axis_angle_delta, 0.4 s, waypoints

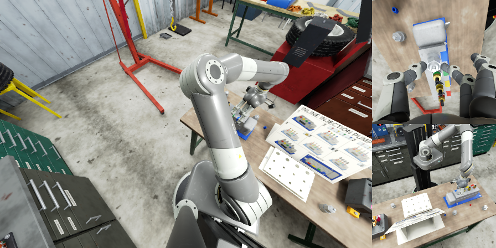R 554 -12 184, 0 0 -100, -82 57 0, 33, tips 0 -30 175, 30 95 176, 0 27 178, -30 95 176. Base. Camera 2 180 819, 46 17 -87, 35 -94 0

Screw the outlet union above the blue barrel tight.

position: 0.0 -0.1 0.5; rotation: 0.00 0.00 1.00 0.6; gripper: 3.5; thumb: 0.0 -0.1 0.1; index: 0.0 2.6 -1.5; middle: 0.0 0.2 0.0; ring: 0.0 2.6 -1.6
base: 0.0 0.0 0.1
